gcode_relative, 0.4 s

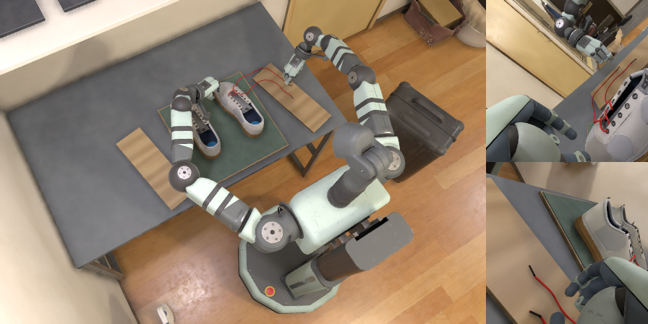R 575 -254 815, 0 0 -100, -30 95 0, 12, tips 14 22 91, 14 57 91, 5 36 63, -9 34 56. L 621 72 918, 7 -28 -96, -34 90 -29, 9, tips 13 -24 105, 13 -55 106, 5 -37 62, -8 -34 55. Base. Camera -35 455 2260, 26 -23 -94, -52 -85 6

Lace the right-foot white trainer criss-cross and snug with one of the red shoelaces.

T1 G91 G1 X1.2 Y-1.6 Z-16.8 A0.0 B0.0 C0.0 S8.3
T1 M100 (thumb) -0.1 2.4 -0.5
T1 M100 (index) 0.5 -2.0 -1.0
T1 M100 (ring) 0.0 0.7 -1.0
T2 G91 G1 X0.0 Y0.0 Z0.0 A0.0 B0.0 C0.0 S8.7
